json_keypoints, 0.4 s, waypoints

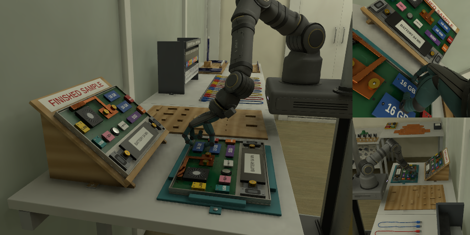R 380 365 780, 1 9 -100, 100 -9 0, 19, tips 14 17 90, 14 61 92, 6 37 56. Base. Camera 254 1166 1124, 22 -93 -30, -97 -23 -1
{"arm": {"points": [378.9, 354.8, 899.6, 360.4, 366.9, 780.1, 399.1, 363.2, 780.0], "thumb": [13.7, 17.4, 90.4], "index": [14.0, 60.8, 92.3], "middle": [5.6, 37.0, 55.8]}, "base": [0.0, 0.0, 0.000]}

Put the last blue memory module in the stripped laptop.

{"arm": {"points": [377.8, 362.1, 907.4, 359.6, 366.5, 787.3, 397.6, 362.9, 787.5], "thumb": [13.7, 17.8, 90.1], "index": [14.0, 61.0, 91.6], "middle": [5.6, 37.0, 60.8]}, "base": [-0.1, 0.0, 0.000]}
